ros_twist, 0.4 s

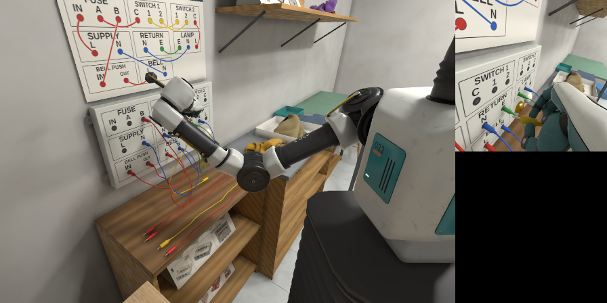R 539 -419 1130, 36 -41 -84, -42 -88 25, 2, tips 17 34 107, 19 56 108, 7 45 63, -10 43 56, -22 42 51. Base. Camera 365 359 1404, 1 -88 -47, -100 -1 0

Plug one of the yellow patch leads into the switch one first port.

twist: {linear: {x: 0.066, y: -0.144, z: -0.031}, angular: {x: 0.00, y: 0.03, z: -0.39}}
gripper: {position: 0.000}
thumb: {thumb_x: 0.000, thumb_y: -0.005, thumb_z: 0.000}
index: {index_x: 0.001, index_y: 0.001, index_z: -0.002}
middle: {middle_x: 0.000, middle_y: -0.003, middle_z: 0.005}
ring: {ring_x: 0.001, ring_y: 0.000, ring_z: 0.003}
little: {little_x: 0.001, little_y: -0.002, little_z: 0.005}
cmd_vel: {linear: {x: 0.000, y: 0.000}, angular: {z: 0.000}}
